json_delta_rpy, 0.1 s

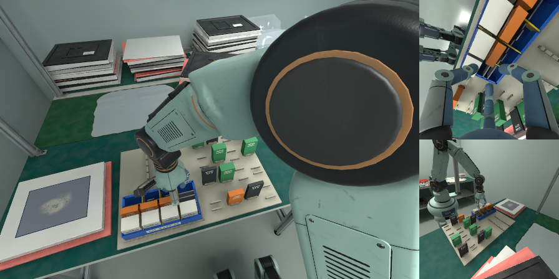R 340 225 881, -2 0 -100, 100 -1 -2, 43, tips 0 -31 147, 25 15 147, -25 15 146. Base. Camera 52 190 1437, 63 -17 -75, -26 -96 0

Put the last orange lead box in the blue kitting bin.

{"arm": {"position": {"x": -3.7, "y": -25.5, "z": 1.8}, "grip": 0.29}}
